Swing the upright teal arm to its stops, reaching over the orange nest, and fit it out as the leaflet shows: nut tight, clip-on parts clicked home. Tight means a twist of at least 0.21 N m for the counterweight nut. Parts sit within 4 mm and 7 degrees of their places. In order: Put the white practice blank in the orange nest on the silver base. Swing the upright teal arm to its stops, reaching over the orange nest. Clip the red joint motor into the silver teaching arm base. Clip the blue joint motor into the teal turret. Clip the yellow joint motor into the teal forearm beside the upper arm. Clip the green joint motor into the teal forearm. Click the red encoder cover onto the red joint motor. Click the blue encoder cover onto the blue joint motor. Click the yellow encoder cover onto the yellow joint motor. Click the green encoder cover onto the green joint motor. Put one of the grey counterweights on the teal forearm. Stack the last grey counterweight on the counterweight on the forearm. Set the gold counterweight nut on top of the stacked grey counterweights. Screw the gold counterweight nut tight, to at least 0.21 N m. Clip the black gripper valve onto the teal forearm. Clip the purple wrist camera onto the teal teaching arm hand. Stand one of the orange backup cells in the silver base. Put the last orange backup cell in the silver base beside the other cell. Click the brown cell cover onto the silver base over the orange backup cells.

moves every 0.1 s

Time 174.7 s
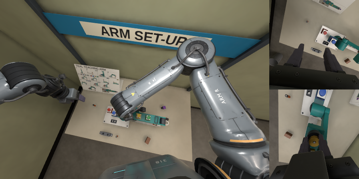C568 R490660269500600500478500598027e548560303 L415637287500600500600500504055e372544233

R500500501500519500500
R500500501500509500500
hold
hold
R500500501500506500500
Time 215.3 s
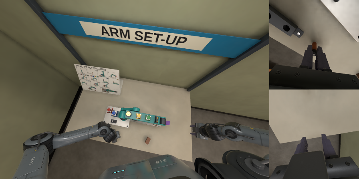C568 R612694241500600500519500598042e651559228 L460728226505599485595500532013e390623228

hold
hold
hold
L500491500
L500482501500497500500
L497474506501486501500
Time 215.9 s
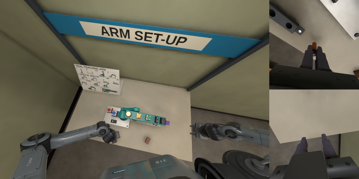C568 R612694241500600500519500598042e651559228 L460723226506599486593500537013e389622228

L495471512501474502500
L492475519501467502500
L491482524502464502500
L490488526502464501500
L490492527501465500500
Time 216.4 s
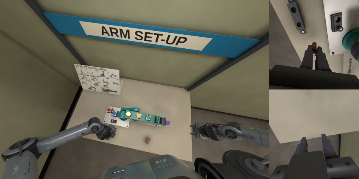C568 R612694241500600500519500598042e651559228 L456712238509599494552500585013e382616223

L490494528501465500500e493492496
L490496528501464499500e494493497
L489498528500465499500
L488499529500466498500
L489502528500470498500
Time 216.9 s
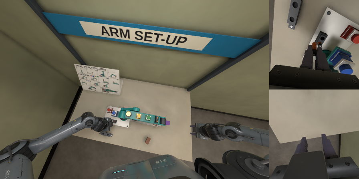C568 R612694241500600500519500598042e651559228 L450710254513599502489500599013e379613221

L490506523500476498500
L495508514501484498500
L498509506500491499500
L499506502
hold
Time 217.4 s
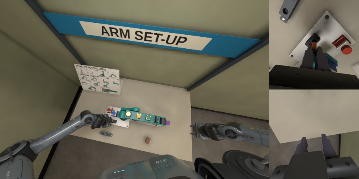C568 R612694242500600500519500598042e651559228 L448714260514599505468500595013e379614220

hold
hold
L500505500
L500509500501500501500
L501508499
L501506499500500500500
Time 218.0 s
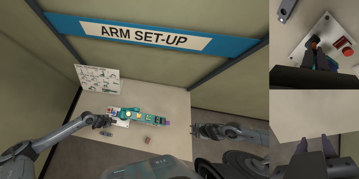C568 R612694241500600500519500598042e651559228 L448717259514599505468499595013e380615220

L500507501
L500507500
L500504499
hold
hold
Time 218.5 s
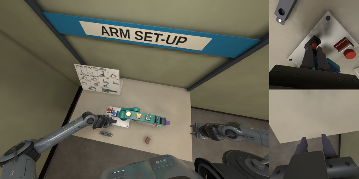C568 R612694241500600500519500598042e651559228 L448719259514599505468500595013e381616220

L500500500
L500501500
L500504500
L500507500
L500508500
L500509500
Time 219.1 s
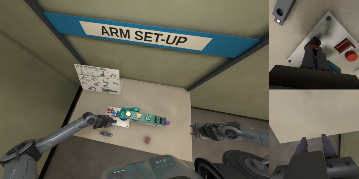C568 R612694241500600500519500598042e651559228 L448722259514599505468500595013e381617220

L500511500
L500513499
L500514499
hold
hold
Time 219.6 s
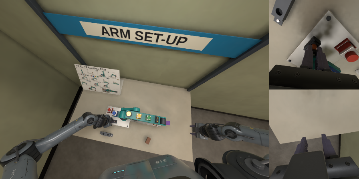C568 R612694242500600500519500598042e651559228 L448722260516599504468501595013e381617219

L500507499
L500501499
L500495499
L500490500
L500486500
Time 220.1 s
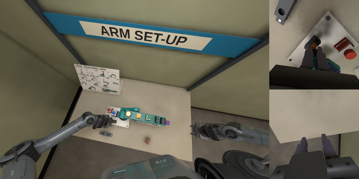C568 R612694241500600500519500598042e651559228 L448719259514599505468500595013e381616219

L500486500
L500491500
hold
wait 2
L500501500
L501503500
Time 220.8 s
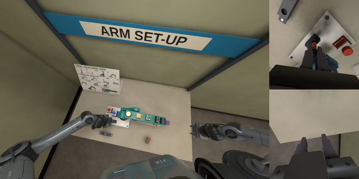C568 R612694241500600500519500598042e651559228 L448716259514599505468500595013e380615219

L501505500
L500506500
L500506500
L500507500e502500503
hold
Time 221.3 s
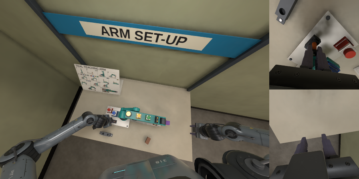C568 R612694241500600500519500598042e651559228 L448719259514599505468500595013e381616220

hold
hold
L500504500
L500508500
L500509500
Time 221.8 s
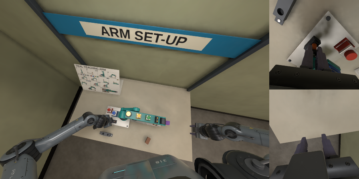C568 R612694241500600500519500598042e651559228 L448721259514599505468500595013e381617220

L500509500
L500511500
L500514499
L500515499
hold
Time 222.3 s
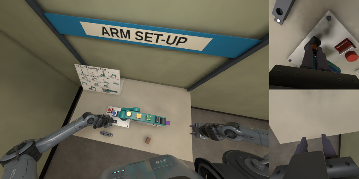C568 R612695242500600500519500598042e651560228 L448722260517599504468501595013e381617220

hold
L500508499
L500502499
L500496499
L500490500
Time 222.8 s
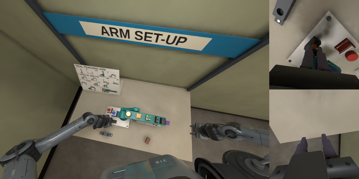C568 R612694241500600500519500598042e651559228 L448721259514599505468500595013e381617220

L499486500
L500486500
L500492500
hold
L500500500
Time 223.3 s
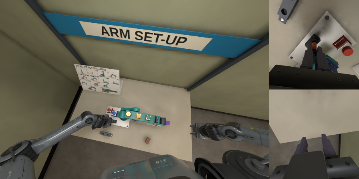C568 R612694241500600500519500598042e651559228 L448716259514599505468500595013e380615220

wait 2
L500501500
L500503500500500501500
L500504500
L500506500
L499507500
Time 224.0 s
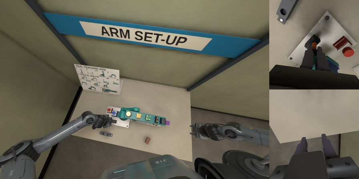C568 R612694241500600500519500598042e651559228 L448718259513599505468499595013e380616220

L500507499
L500505499
hold
hold
hold
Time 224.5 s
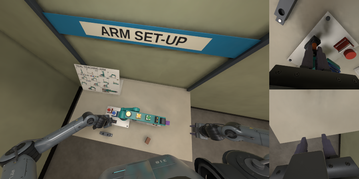C568 R612694242500600500519500598042e651559228 L448720259513599505468499595013e381617220

L499504500
L499507500
L499509500
L499509500
L499511499
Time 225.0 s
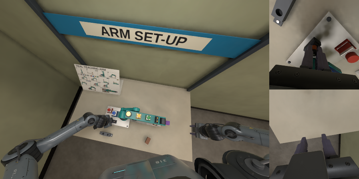C568 R612694242500600500519500598042e651559228 L448724259513599505468500595013e382618220

L500510500
L500505500
hold
hold
L499501500500500500514
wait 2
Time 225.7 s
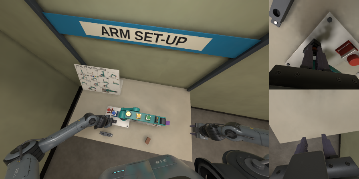C568 R612694241500600500519500598042e651559228 L448726259513599505468500595017e383619220

hold
L501499500
hold
L500495500
L499486500
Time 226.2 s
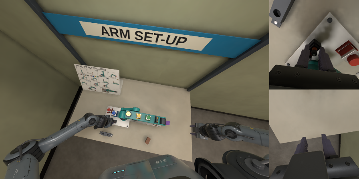C568 R612694241500600500519500598042e651559228 L448725259513599505468499595027e382619220

L499477491500502500540
L502469477500505501540
L508473461500509502540e488488490
L518487449501512503540e495498488
L531498449501514503540e507512493
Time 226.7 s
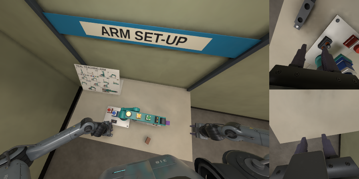C568 R612694242500600500519500598042e651559228 L451712244511599505480498598050e377614215

L546502456500516503500e522527506
L556503469500517503500
L560503478500517503500
L562503483500517503500
L563504486500518503500
